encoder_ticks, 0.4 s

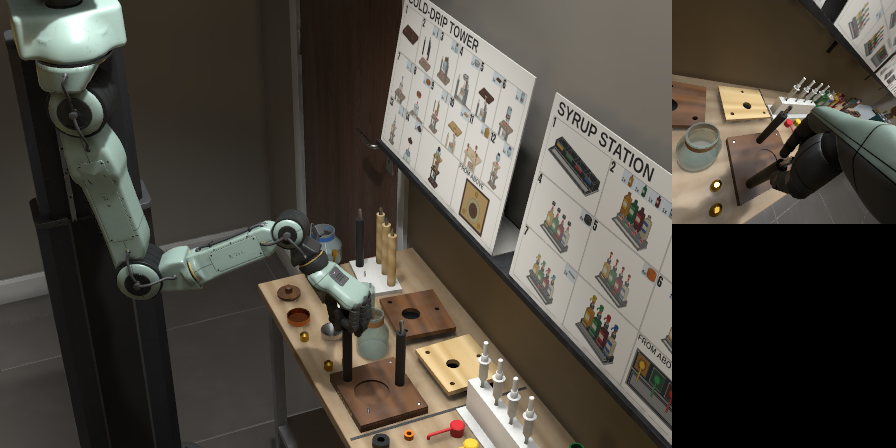R joints -67 5 111 -15 -81 22, 312 461 171, 0 0 -100, 74 67 0, 14, tips 19 33 149, 20 79 150, 8 52 89, -14 49 80. Torso joints 757. Base. Camera 1899 -165 1520, -79 30 -54, 36 93 -1
1286,2100,3309,1881,1123,2302,14,19,33,149,20,79,150,8,52,89,-14,49,80,757,0,0,2048

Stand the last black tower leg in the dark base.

1286,2124,3359,1883,1051,2283,20,19,29,149,19,83,150,7,52,90,-14,49,80,757,0,0,2048
